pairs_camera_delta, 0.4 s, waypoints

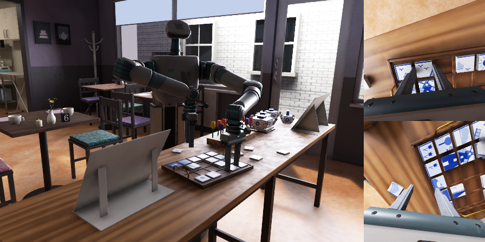R 41 114 1464, -1 97 23, 17 22 -96, 68. L 236 214 1322, -1 97 23, -76 14 -64, 51. Base. Camera 1276, 1 -97 -23

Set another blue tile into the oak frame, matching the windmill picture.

R: position x=+0 y=+0 z=+0 rotation rx=+0.0 ry=+0.0 rz=+0.1 | L: position x=+1 y=+2 z=-1 rotation rx=-0.3 ry=+0.1 rz=-0.3 grip=+15 | base forward=+0 left=+0 turn_left=+0.0
